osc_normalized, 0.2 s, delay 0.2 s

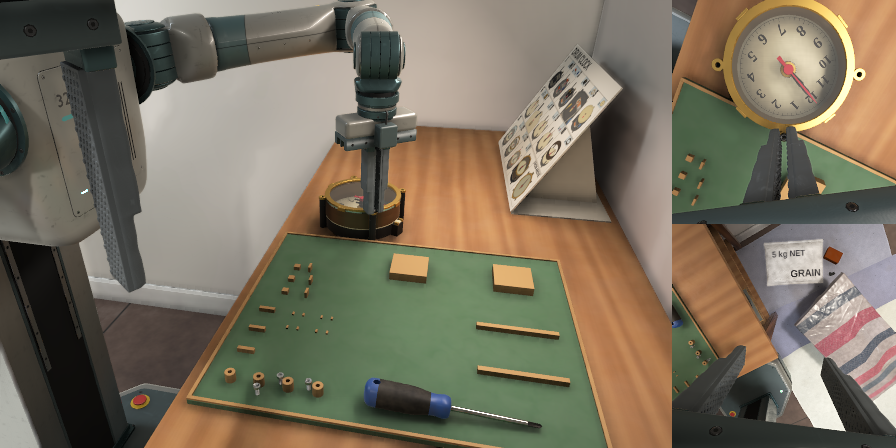R 428 -487 347, 0 0 -100, -58 -81 0, 92. L 509 182 80, 0 0 -100, 82 58 0, 7. Base. Camera 626 -665 508, -19 86 -48, 98 21 0

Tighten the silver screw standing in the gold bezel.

[0.000, 0.000, 0.000, 0.000, 0.000, 0.000, -0.43, 0.000, 0.000, 0.000, 0.001, 0.001, 0.152, 1.00, 0.000, 0.000, 0.000]
